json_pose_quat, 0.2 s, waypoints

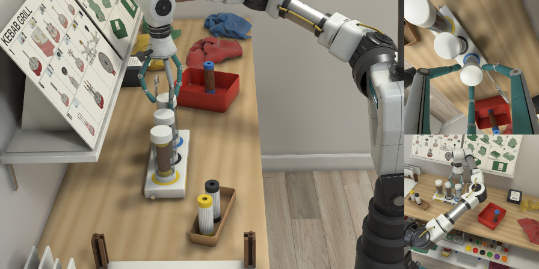R 635 -173 183, 0 0 -100, 41 -91 0, 60, tips 0 -37 199, 31 18 199, -32 18 199. Base. Camera 401 1331 1042, 8 -84 -54, -100 -6 -5
{"arm": {"position": [0.635, -0.173, 0.183], "rotation": [0.001, -0.978, -0.210, -0.001], "gripper": 0.060, "thumb": [0.000, -0.037, 0.199], "index": [0.031, 0.018, 0.199], "middle": [-0.032, 0.018, 0.199]}, "base": [0.000, 0.000, 0.000]}

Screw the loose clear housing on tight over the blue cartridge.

{"arm": {"position": [0.635, -0.173, 0.184], "rotation": [0.002, -0.882, -0.472, 0.000], "gripper": 0.061, "middle": [-0.032, 0.019, 0.199]}}
